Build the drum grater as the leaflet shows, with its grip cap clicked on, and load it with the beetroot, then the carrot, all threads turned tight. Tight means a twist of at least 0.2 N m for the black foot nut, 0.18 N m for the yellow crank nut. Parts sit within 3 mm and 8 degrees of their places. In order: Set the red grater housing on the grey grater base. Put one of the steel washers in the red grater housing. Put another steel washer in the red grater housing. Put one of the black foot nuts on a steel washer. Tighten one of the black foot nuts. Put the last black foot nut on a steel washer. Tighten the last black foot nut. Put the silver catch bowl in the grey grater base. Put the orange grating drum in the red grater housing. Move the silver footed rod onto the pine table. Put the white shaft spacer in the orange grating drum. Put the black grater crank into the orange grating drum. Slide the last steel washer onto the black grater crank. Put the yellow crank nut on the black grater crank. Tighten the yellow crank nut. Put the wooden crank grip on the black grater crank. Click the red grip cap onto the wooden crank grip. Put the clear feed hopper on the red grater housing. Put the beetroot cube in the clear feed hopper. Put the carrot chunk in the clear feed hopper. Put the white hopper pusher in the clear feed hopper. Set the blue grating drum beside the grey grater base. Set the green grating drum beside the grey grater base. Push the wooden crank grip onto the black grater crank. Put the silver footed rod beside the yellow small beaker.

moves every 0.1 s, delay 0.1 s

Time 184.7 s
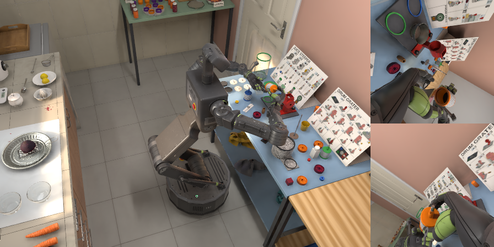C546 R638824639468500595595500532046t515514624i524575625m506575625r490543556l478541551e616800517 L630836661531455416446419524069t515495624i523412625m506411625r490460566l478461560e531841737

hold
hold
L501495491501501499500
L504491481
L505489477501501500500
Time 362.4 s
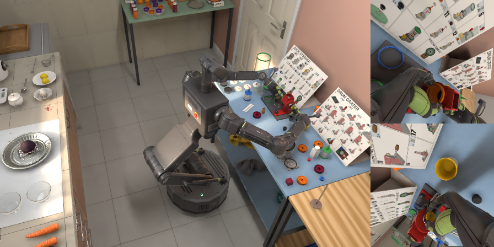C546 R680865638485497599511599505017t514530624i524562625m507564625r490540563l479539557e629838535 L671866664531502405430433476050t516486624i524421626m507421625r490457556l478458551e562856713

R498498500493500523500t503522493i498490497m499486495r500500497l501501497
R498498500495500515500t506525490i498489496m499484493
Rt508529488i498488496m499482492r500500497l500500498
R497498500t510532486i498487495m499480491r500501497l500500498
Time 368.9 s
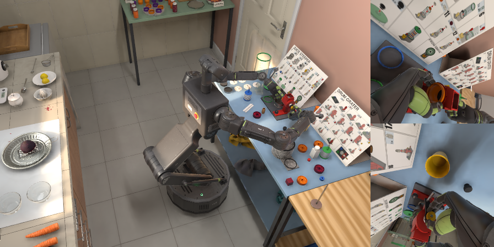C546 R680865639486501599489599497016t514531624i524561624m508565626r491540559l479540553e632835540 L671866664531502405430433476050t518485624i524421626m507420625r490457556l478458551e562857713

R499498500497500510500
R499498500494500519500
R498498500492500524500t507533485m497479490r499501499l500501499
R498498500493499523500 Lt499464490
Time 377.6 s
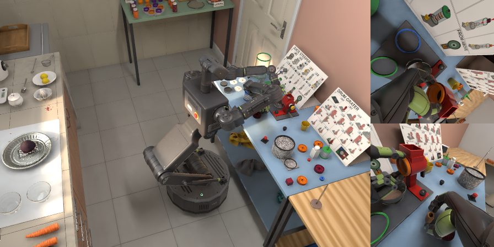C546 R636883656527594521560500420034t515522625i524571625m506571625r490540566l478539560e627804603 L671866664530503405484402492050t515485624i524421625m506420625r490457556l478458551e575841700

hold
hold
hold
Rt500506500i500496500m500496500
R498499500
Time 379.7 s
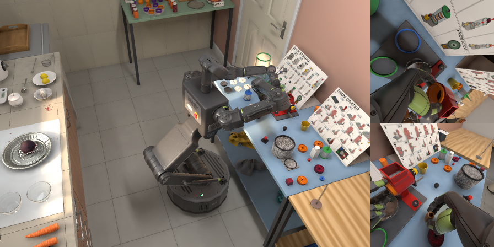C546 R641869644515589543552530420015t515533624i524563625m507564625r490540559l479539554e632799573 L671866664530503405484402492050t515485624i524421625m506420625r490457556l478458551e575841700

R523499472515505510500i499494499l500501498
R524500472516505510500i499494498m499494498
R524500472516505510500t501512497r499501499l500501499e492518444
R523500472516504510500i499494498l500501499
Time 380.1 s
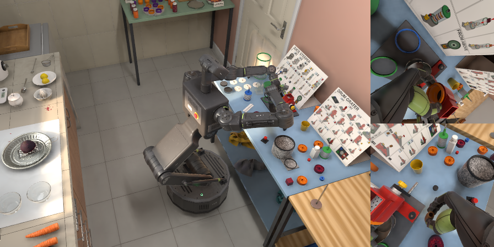C546 R651868633505578562540555427015t515533624i523563625m506564625r490541557l478541552e631807548 L671866664530503405484402492050t515485624i524421625m506420625r490457556l478458551e575841700

R523500473516504510500r500501499
R523501472515505510500
R523501472515505509500
R523501473516505509500r499501500
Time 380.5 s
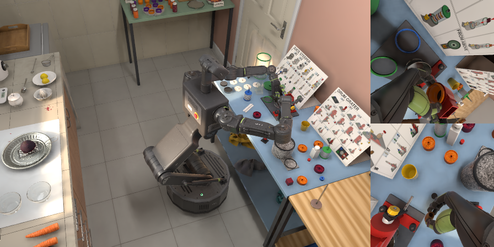C546 R662868622499562578525576440015t515533625i523563625m506564625r490542556l478541551e625816530 L671866664530503405484402492050t515485624i524421625m506420625r490457556l478458551e575841700

R523501473516505510500
R523501473516505510500
R522501474516505510500t501513496i499493498
R521503478516504509500
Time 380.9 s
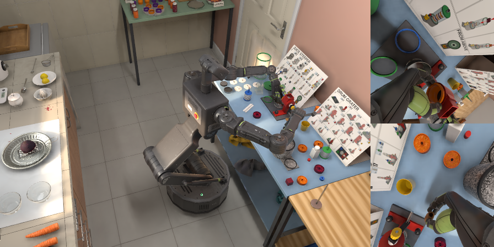C546 R672869610497541591508591459015t515533625i523563625m506564625r489543556l478541551e620823520 L671866664530503405484402492050t515485624i524421625m506420625r490457556l478458551e575841700

R520506485516504509500
R519511496515505510500
R517515506515505510500
R514519515516505510500
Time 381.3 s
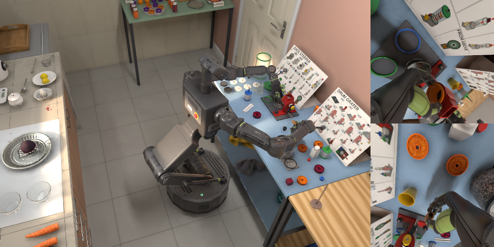C546 R681873608499519598492598481015t515533625i524563625m506564625r489543556l478541551e621827522 L671866664530503405484402492050t515485624i524421625m506420625r490457556l478458551e575841700

R512521519515505509500e515512519
R507513514509503505500e511508515
R501503505
hold
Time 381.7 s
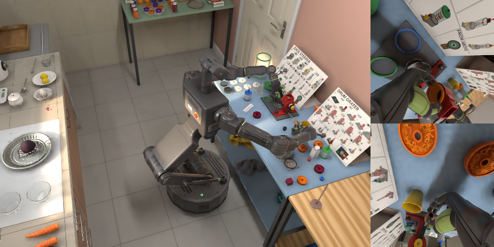C546 R685878614502505600483598496015t515533625i524563625m506564625r489543556l478541551e625831527 L671866664530503405484402492050t515485624i524421625m506420625r490457556l478458551e575841700

R498498500500500500500
hold
Rt500513496
hold
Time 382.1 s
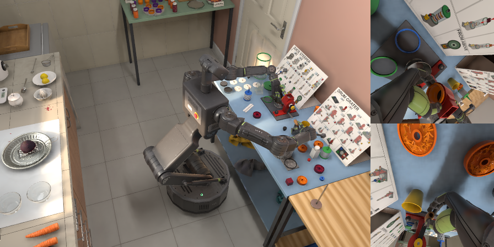C546 R685878614502504600483598496015t515533625i524563625m506564625r489543556l478541551e625831527 L671866664530503405484402492050t515485624i524421625m506420625r490457556l478458551e575841700

hold
R498498500
R498498501
R498498501
hold
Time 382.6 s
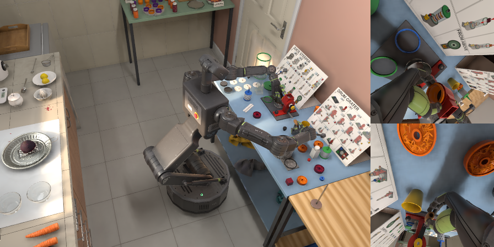C546 R685878614502505600482598496015t514533624i523562625m506564625r489543556l478541551e625831527 L671866664530503405484402492050t515485624i524421625m506420625r490457556l478458551e575841700

hold
R496498504500499500500
R494498509500498500500
R494497511501497500500
R495498510
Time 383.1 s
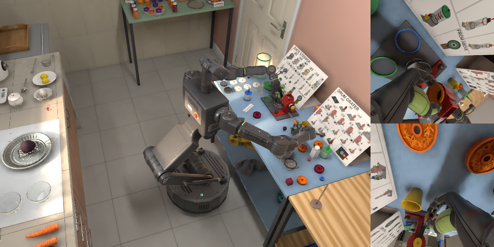C546 R683878616500504600482598496015t514533624i523562625m506564625r489543556l478541551e625831528 L671866664530503405484402492050t515485624i524421625m506420625r490457556l478458551e575841700

R496498507500499500500
R496498506
R497498505
R498499504
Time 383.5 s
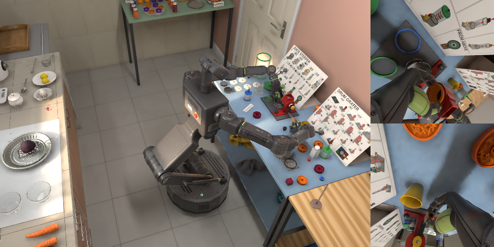C546 R682878619498504600482598496015t514533624i523562625m506564625r489543556l478541551e626831529 L671866664530503405484402492050t515485624i524421625m506420625r490457556l478458551e575841700

R498499503
hold
hold
hold
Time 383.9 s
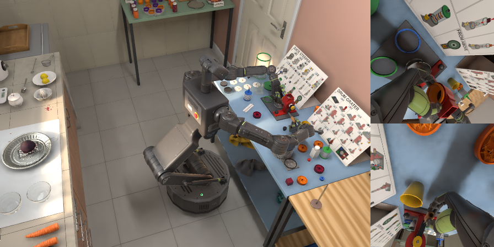C546 R682878620498504600482598496015t514533624i523562625m506564625r489543556l478541551e626831529 L671866664530503405484402492050t515485624i524421625m506420625r490457556l478458551e575841700

R496498509
R493498518
R492497523
R492498521
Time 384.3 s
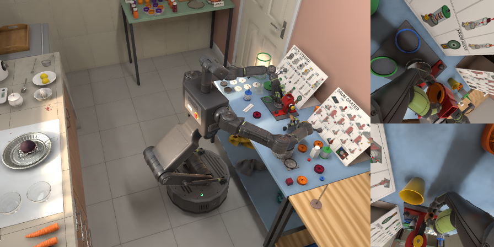C546 R680878626498504600482598496015t514533624i523562625m506564625r489543556l478541551e627831531 L671866664530503404484402492050t515485624i524421625m506420625r490457556l478458551e575841700

R494498516
R495498511
hold
hold
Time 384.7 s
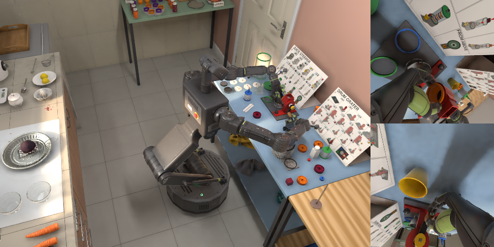C546 R678877631498504600482598496015t514533624i524562625m506564625r489543556l478541551e628831533 L671866664530503404484402492050t515485624i524421625m506420625r490457556l478458551e575841700

R499499500
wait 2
Rt502513496i499492498
Rt501507498i499496499m500497499
Rt499500500i500501500m500499500
Rt500498500i500502500m500502500
Rt500496500i500504500m500504500
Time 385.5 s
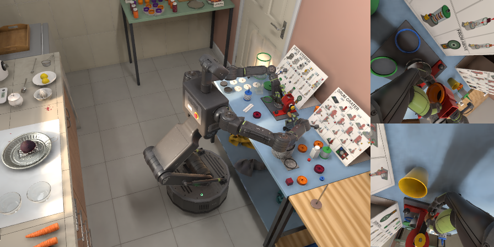C546 R678878631498504600482598496017t514532625i524564625m506565625r489543556l478541551e628831533 L671866664530503404484402492050t515485624i524421625m506420625r490457556l478458551e575841700

Rt500488500i500510500m500510500r500499502l500499501
Rt501489500m500509500r500499504l500499504
Rt501493500i500505500m500503500l500499503
Rr500499506l501499505
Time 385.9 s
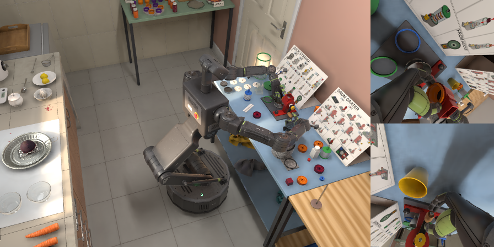C546 R678878631498504600482598496037t515521625i524573625m506574625r490541560l478540554e628831533 L671866664530503405484402492050t515485624i524421625m506420625r490457556l478458551e575841700

Ri500499500m501498500l501499504
Rr500499505l501499504 Lt502464490i498518497m500519494
Rr500500502
Rt500501500r500500502
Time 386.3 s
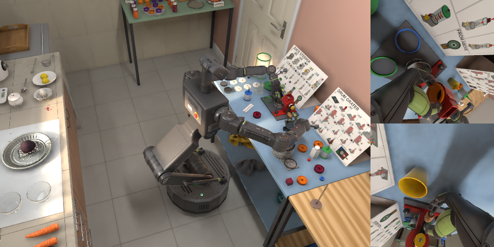C546 R678878631498504600482598496036t515521625i524572625m507572625r490540565l479539559e628831533 L671866664530503405484402492050t515485624i524421626m506420625r490457556l478458551e575841700

hold
hold
R499496491
R499493473
R499482467
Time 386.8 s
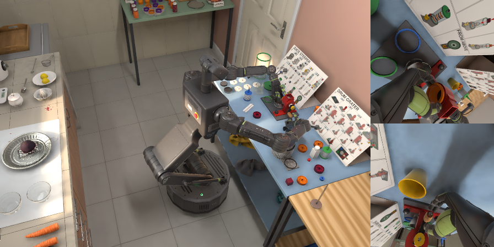C546 R678877626499504600482598496035t515521625i524572625m507572625r490540566l479539559e627831530 L671866664530503404484402492050t515485624i524421626m507420625r490457556l478458551e575841700

R499464475498499499500
R500459482494497497500
R502469480489495495500e498483498
R504483477486493494500e499484501
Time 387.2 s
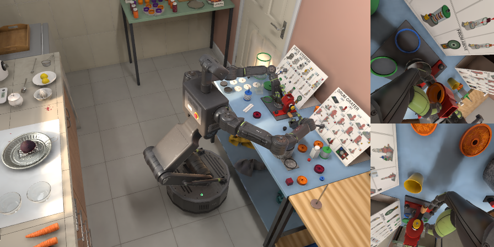C546 R679863615495513599487598487035t515522625i524572625m507572625r490540566l479539559e623825524 L671866664530503405484402492050t515485624i524421626m507420625r490457556l478458551e575841700

R504491475485493493500
R503495475484493493500
R504495475484493493500
R504496475484492494500
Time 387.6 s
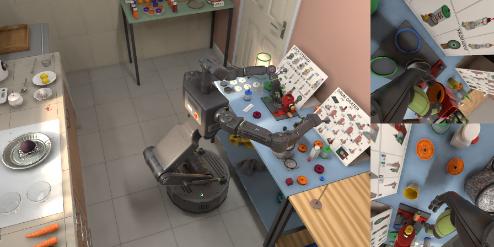C546 R681862604488536593499593464035t515522625i524572625m507572625r490540566l479539559e623820525 L671866664530503405484402492050t515485624i524421626m507420625r490457556l478458551e575841700

R503497475484493494500
R503496476484493493500
R503496476484493493500
R503497476484493493500
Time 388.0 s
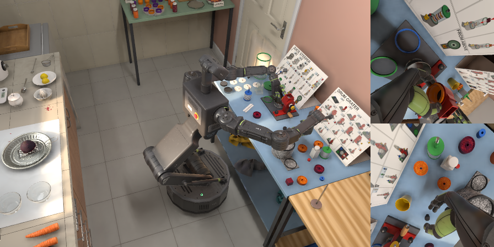C546 R683862592483558580513581444035t515522625i524572625m507572625r490540566l479539559e623817526 L671866664530503405484402492050t515485624i524421626m507420625r490457556l478458551e575841700

R503497476484493493500
R502496476484493493500
R502496476484493493500
R502497476484493493500
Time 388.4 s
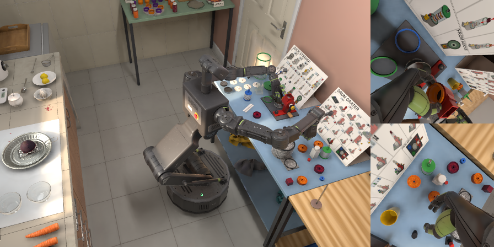C546 R685861581483577562528564428035t515522625i524572625m507572625r490540566l479539559e622815525 L671866664530503405484402492050t515485624i524421626m507420625r490457556l478458551e575841700

R502498476484493493500e497492498
R502497477484493493500e498495498
R502497477484493493500e497497497
R502499476484493493500 Lt504464490
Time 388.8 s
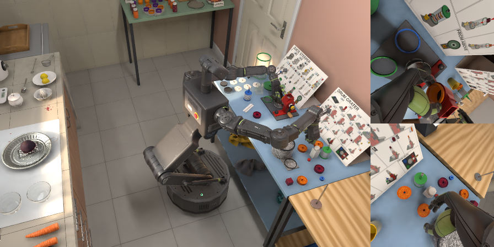C546 R687862570486591540541542419035t515522625i524572625m507572625r490540566l479539559e621813524 L671866664530503405484402492050t515485624i524421626m507420625r490457556l478458551e575841700

R502498476485493493500
R502498477485493494500
R502499477484493493500
R502505477484493493500
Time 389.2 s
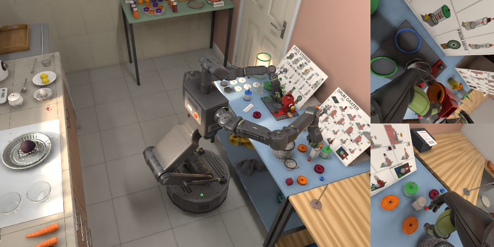C546 R689862558493598517553518417035t515522625i524572625m507572625r490540566l479539559e619814521 L671866664530503405484402492050t516485624i524421626m507420625r490457556l478458551e575841700

R501515477485493493500
R500528482488495495500
R499542491
R499538498498499499500
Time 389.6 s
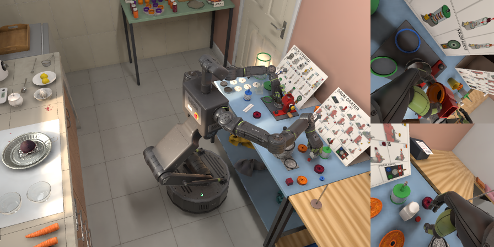C546 R690874550499600501560501420035t515522625i524572625m507572625r490540566l479539559e617818518 L671866664530503405484402492050t516485624i524421626m507420625r490457556l478458551e575841700

R499519500
hold
hold
hold
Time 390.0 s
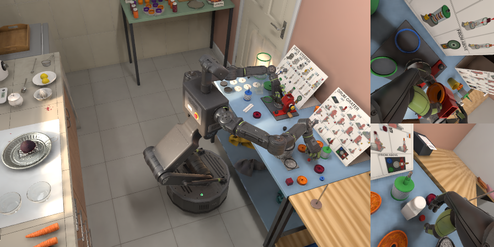C546 R690879550500600500560500420035t515522625i524572625m507572625r490540566l479539559e618820518 L671866664530503405484402492050t516485624i524421626m507420625r490457556l478458551e575841700

hold
R501513501t500503500i500499500m500499500
R502526503500501499500t500508498i500496499m500497499r500500499l500500499
R501526502t500503499i500499500m500499500r501500500l500500501
R500517501t500507499i500497500m500497500r500500499l500500499
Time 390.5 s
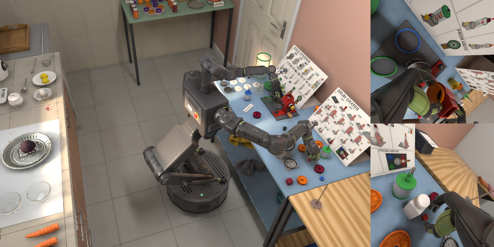C546 R691886551500600500560500420028t515526624i524570625m507570625r490540566l478539559e619821520 L671866664530503405484402492050t516485624i524421626m507420625r490457556l478458551e575841700

R499508500t500499500i500501500m499500500r500500501l501500501
R498502500t500505499i500497499m500497499r500500499l501500499
Rt500497501i500499500m500499500r500500501l500500501
Rt500501500r500500499 Lt502464490
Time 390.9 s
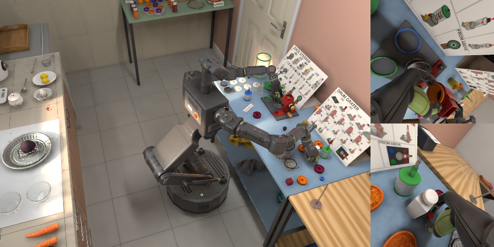C546 R691890551501600500560500420024t515529623i524569625m506568624r490540566l479539559e620822521 L671866664530503405484402492050t516485624i524421626m507420625r490457556l478458551e575841700

Rt500505499i500497500m500497500r500500498l500501498
R498499500t501511497i499494499m500494498r500500497
R498499499r500500497l501501497
Ri499495499m500496499r500500497l501501498
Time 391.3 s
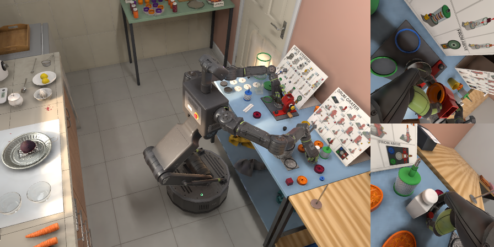C546 R691890550501600500560500420013t516536622i523565624m506564624r490540563l479540557e620822520 L671866664530503405484402492050t515485624i524421626m507420625r490457556l478458551e575841700

R499498500t500504499r500500497l501501498
Rr500500497l500500498
Rt500505499r500500497l500500498
Rt500506499l500500498
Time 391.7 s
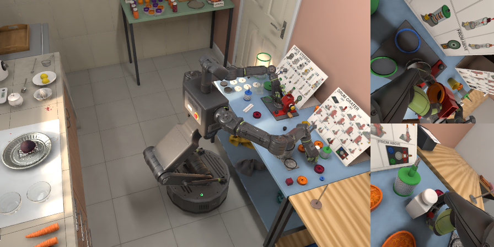C546 R691890550500600500560500420013t516536622i523564624m506563624r490540559l479540554e620822520 L671866664530503405484402492050t515485624i524421626m507420625r490457556l478458551e575841700

Ri500496499m500497499r500501497l500501498
Rl500501498
Rt500507498m500496499l500501498
Rr499501499
